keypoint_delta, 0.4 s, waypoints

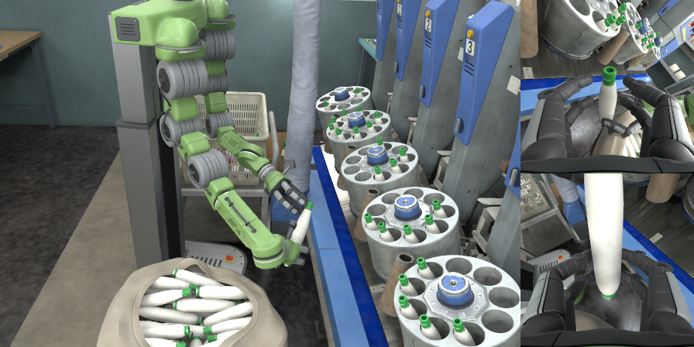R 132 858 1020, 35 58 73, 87 9 -48, 31, tips 19 -23 146, 18 24 146, -18 24 146, -18 -23 146. L 156 751 1091, 65 33 -68, -44 -57 -69, 43, tips 18 30 146, 18 -29 147, -18 -29 147, -18 30 147. Base. Camera 1566, 2 50 87, 100 -3 0

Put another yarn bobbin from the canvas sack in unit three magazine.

R500500500513501493487498507t500516494i500476491m500476490r500522493 L510505486511513518491485485t500491500i500511499m500512499r500488499 B500500500
